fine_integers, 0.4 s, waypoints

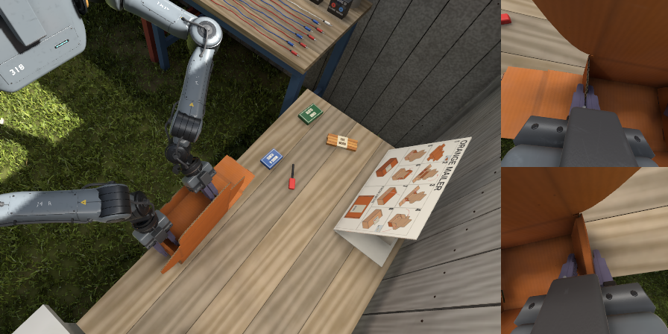R 641 -118 33, 47 1 -88, 0 -100 -1, 33. L 644 90 42, 71 0 -70, 1 -100 1, 6. Base. Camera 893 -191 1025, -21 41 -89, 77 63 10
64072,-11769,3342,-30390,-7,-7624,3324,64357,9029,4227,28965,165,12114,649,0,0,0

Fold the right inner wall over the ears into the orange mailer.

63745,-12224,2850,-30466,104,-7558,2081,64045,9001,3612,28888,86,12285,0,10,5,2
